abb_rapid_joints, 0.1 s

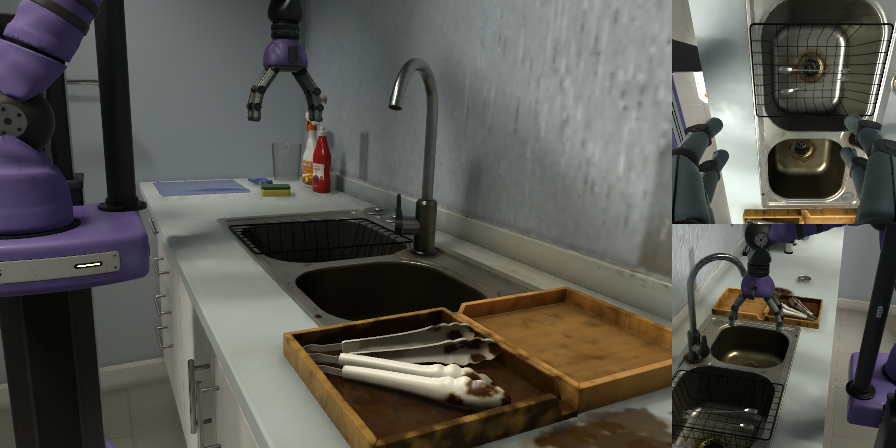R joints -90 22 17 88 -7 72 17, -50 482 1101, 0 0 -100, -2 100 0, 119, tips 18 -68 147, 18 68 147, -18 68 147, -18 -68 147. Torso joints 542. Camera 1023 120 1132, -89 40 -23, 41 91 2
MoveAbsJ [-90.2,21.9,17.2,87.5,-6.8,71.5,17.2], vmax, fine, tool0;
g_MoveTo 119.4;
Set_thumb [18.4,-67.7,147.0];
Set_index [18.4,67.7,147.2];
Set_middle [-18.4,67.7,147.2];
Set_ring [-18.4,-67.7,147.2];
Set_torso [542.0];

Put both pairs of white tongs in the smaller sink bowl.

MoveAbsJ [-84.7,20.0,17.1,92.6,-6.3,68.2,8.9], vmax, fine, tool0;
g_MoveTo 102.5;
Set_thumb [18.4,-58.7,146.0];
Set_index [18.4,56.7,146.2];
Set_middle [-18.4,56.7,146.2];
Set_ring [-18.4,-57.7,146.2];
